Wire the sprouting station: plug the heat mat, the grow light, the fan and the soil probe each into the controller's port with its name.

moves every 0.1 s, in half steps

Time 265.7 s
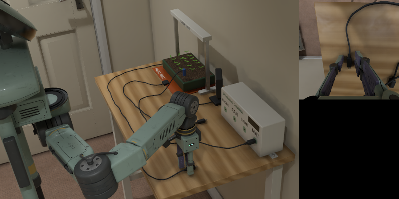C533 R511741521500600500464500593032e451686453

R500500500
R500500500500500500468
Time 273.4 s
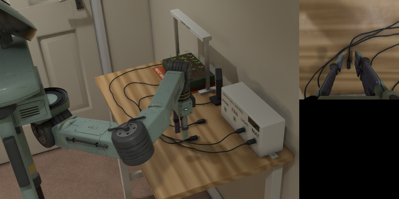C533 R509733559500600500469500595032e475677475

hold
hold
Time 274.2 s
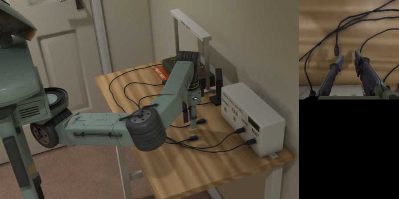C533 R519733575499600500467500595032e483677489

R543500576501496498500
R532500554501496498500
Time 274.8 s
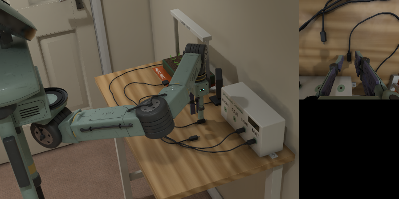C533 R525733585500600500465500594032e489678502

R500500500
R500504500
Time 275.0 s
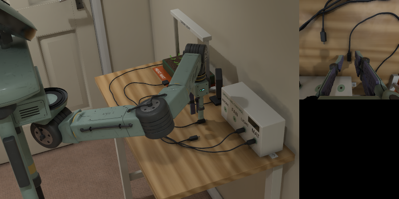C533 R525733585500600500465500594032e489678502

R500522500
R500538500500502500500
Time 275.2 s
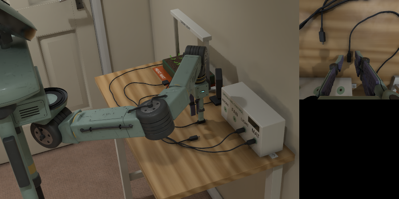C533 R525736585500600501465500594032e489679502

R500542500
R500532500
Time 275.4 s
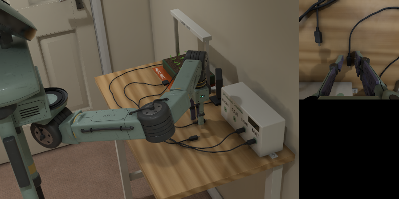C533 R525740585500600500466500594032e490681502

R500516500
hold
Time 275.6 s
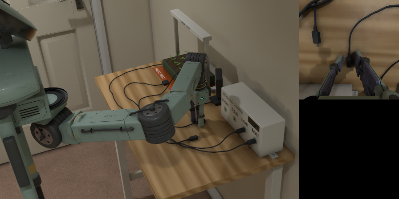C533 R525741585500600500466500594032e490682502

hold
R500500500500500500468
hold
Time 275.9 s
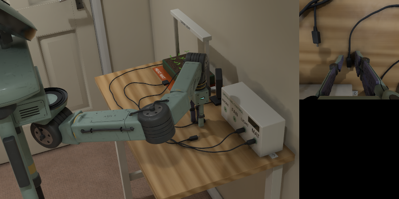C533 R525741585500600500466500594032e490682502

hold
hold
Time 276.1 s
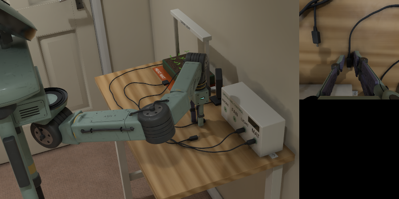C533 R525741585500600500466500594022e490682502

hold
hold
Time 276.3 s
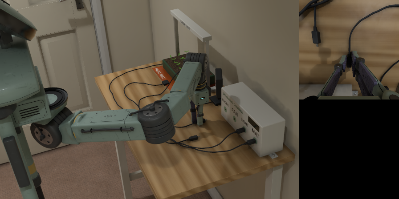C533 R525741585500600500466500594014e490682502

hold
hold
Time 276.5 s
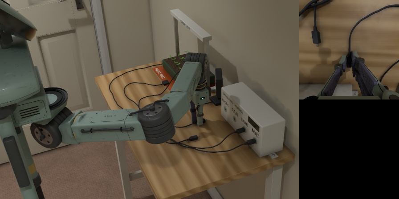C533 R525741585500600500466500594013e490682502

R501496498
R507476490
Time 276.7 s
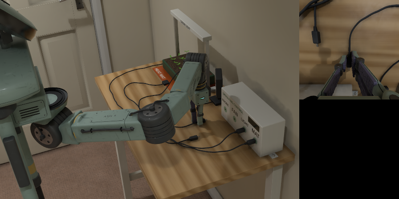C533 R525741585500600500466500594013e490682502

R517454477
R536450454
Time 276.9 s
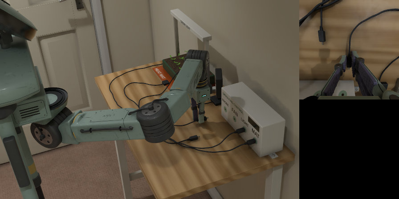C533 R527736583500600501466500594013e489680500

R556460435500498500500
R567474430
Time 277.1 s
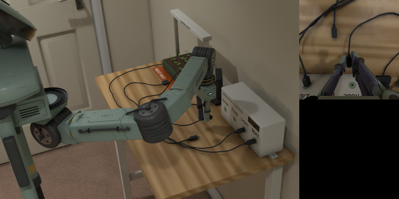C533 R533732576500600501465499594013e488678498

R564490444498498499500
R556500464498498499500
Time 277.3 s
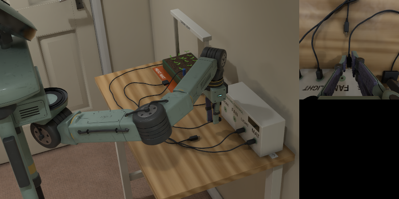C533 R540730569500600501465499594013e487678496

R540504485
R521502495
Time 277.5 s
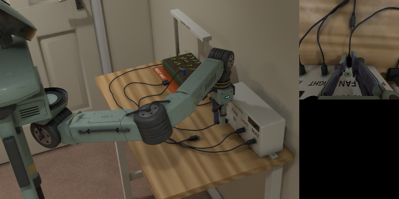C533 R545731568499600501464499593013e488679498

R507500499
hold
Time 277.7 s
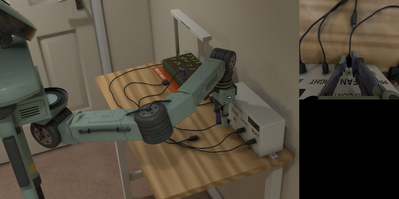C533 R546731567500600500464500593013e488679498

hold
R505500503
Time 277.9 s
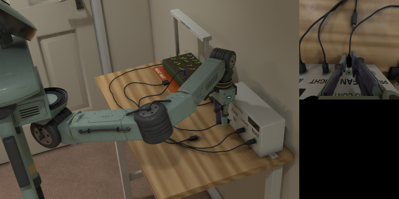C533 R546731568500600500464500593013e488679498

R512500504
R512500504
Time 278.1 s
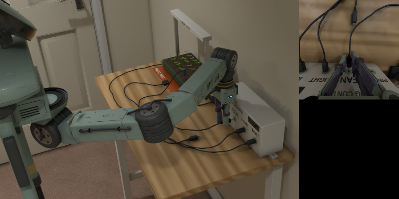C533 R547731568500600500464500593013e489679499

R510502503
R510500503
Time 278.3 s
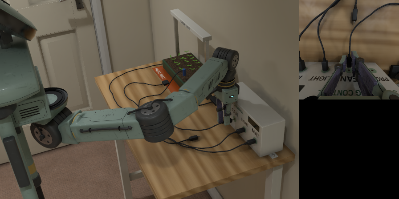C533 R548731568500600500464500593013e489679500

R512500504
R513500505
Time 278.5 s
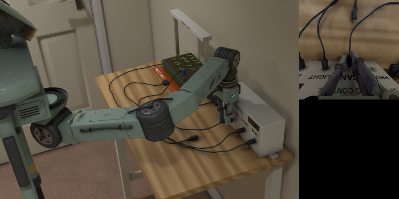C533 R549731569500600500464500593013e489679501

R513500505
R515500506
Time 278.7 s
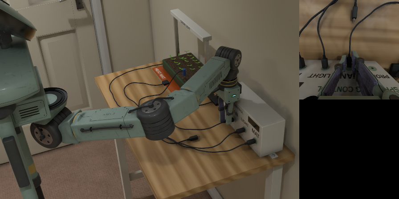C533 R550731569499600500464500593013e490679503

R517502507
hold
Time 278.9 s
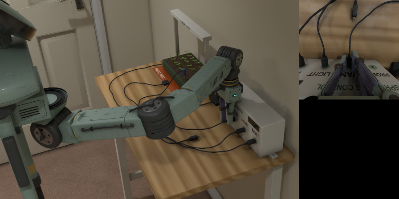C533 R551731569499600500464500593013e490680504

R510502503
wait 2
R504502502
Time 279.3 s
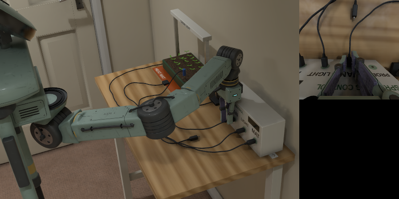C533 R551731569499600500464500593013e490680504

R498502499
R496502498
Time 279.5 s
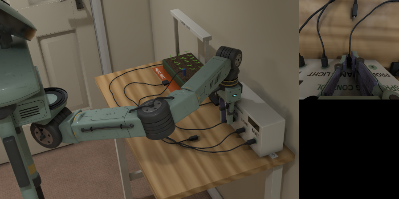C533 R551731569500600500464500593013e490679503

hold
hold
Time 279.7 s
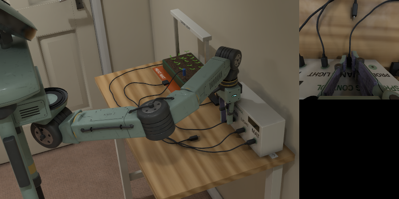C533 R551731569501600500464500593013e490679503

R498500499499500502514
R498500499499500502513
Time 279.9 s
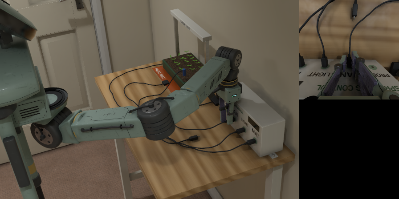C533 R550731569500600500464500593016e490679503

hold
hold
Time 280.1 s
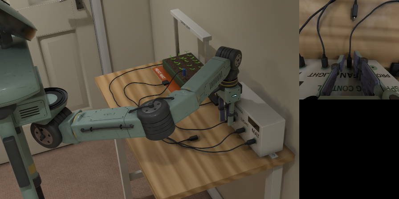C533 R550731569500600500464500593026e490679503

hold
hold
R492488498500500500506
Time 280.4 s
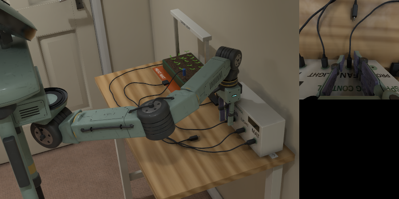C533 R550731569500600500464500593026e490679503

R482468495
R458460489500502500500
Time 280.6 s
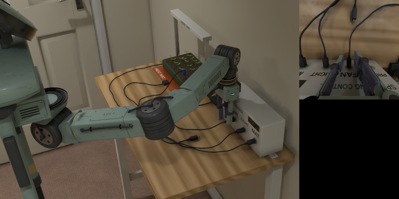C533 R548728569500600500464500593032e489678502

R428472482500504500500
R408492477500504500500
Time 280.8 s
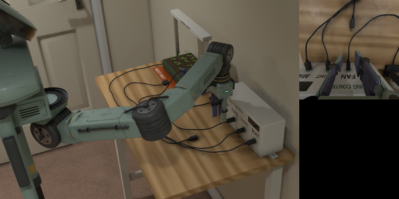C533 R541724567500600500465500594032e486675496

R404508476500504500500
R409522478501504503500
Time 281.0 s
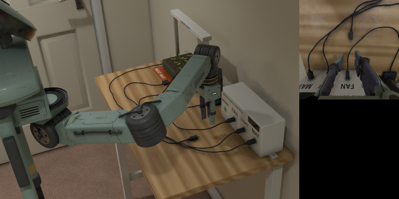C533 R531725564501600500467500594032e482675488

R416530480501504503500
R435532485501504503500
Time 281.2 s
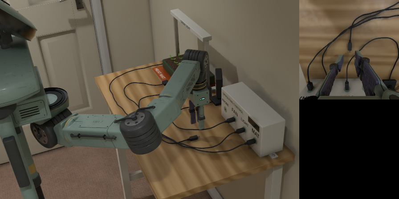C533 R522728562501600500468500595032e479675482

R457532491
R478524495499502502500
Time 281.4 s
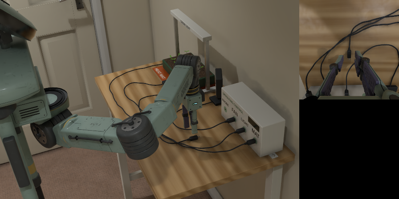C533 R517731561501600500469500595032e478677479

hold
hold
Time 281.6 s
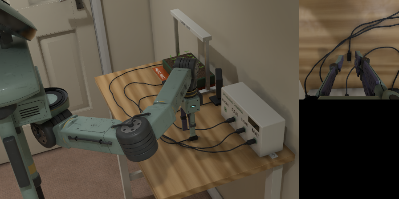C533 R516733560501600500470500595032e477677479

hold
R500522500
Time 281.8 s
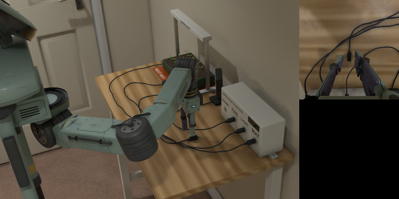C533 R516733560501600500470500595032e477677479

R500542500
R500546500
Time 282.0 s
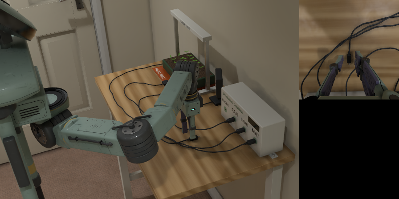C533 R516737560500600500470500595032e478679478

R500532500
R500518500
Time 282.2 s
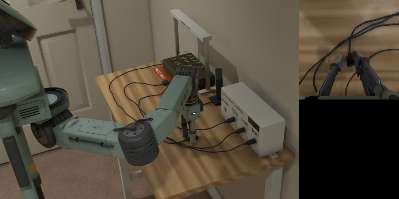C533 R516741560500600500470500595032e478681478

hold
hold
R500500500500500500468
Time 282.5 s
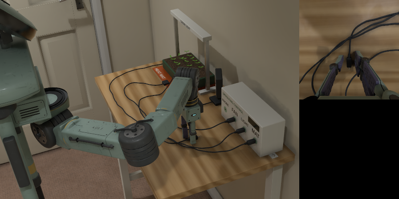C533 R516742560500600500470500595032e478682478

hold
hold
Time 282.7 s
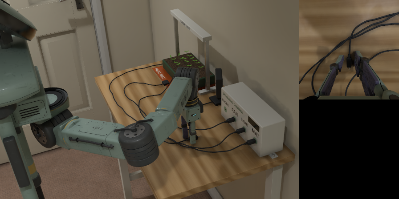C533 R516742560500600500470500595028e478682478

hold
hold
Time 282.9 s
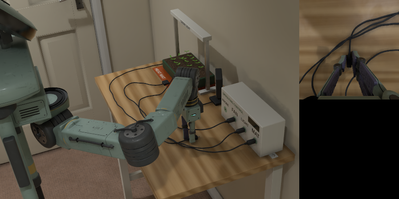C533 R516742560500600500470500595014e478682478

hold
hold
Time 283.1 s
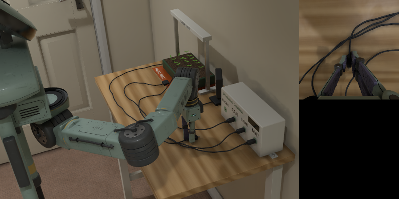C533 R516742560500600500470500595013e478682478

hold
R500494500
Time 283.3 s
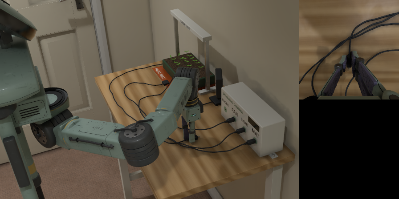C533 R516742560500600500470500595013e478682478

R496466498
R496440500
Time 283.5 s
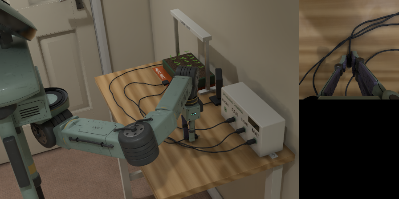C533 R516739560500600500470500595013e478680478

R504440509
R516454525499498502500
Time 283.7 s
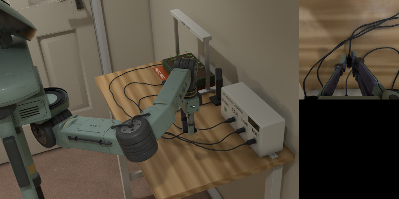C533 R516732561501600500470500595013e478677479

R536472547
R553482562500496500500
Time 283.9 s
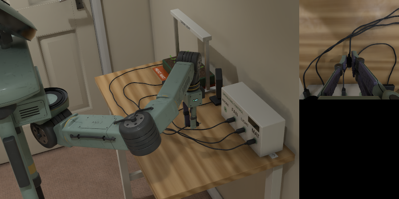C533 R519728565499600500469500595013e481675484

R562494570501496498500
R562504565501496498500
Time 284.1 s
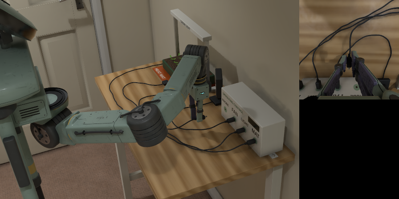C533 R525727573499600500467500594013e485675493

R563512557501496498500
R557514542501496498500
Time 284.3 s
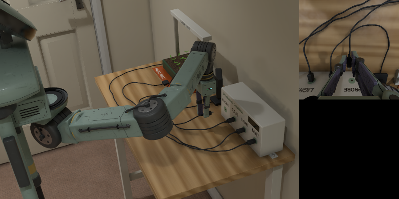C533 R532728580499600500466500594013e489677501

R546514529499496497500
R532512517
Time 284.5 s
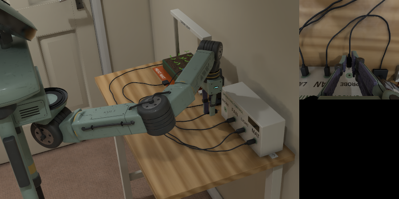C533 R537730583499600500464500593013e491678507

R517508507
hold
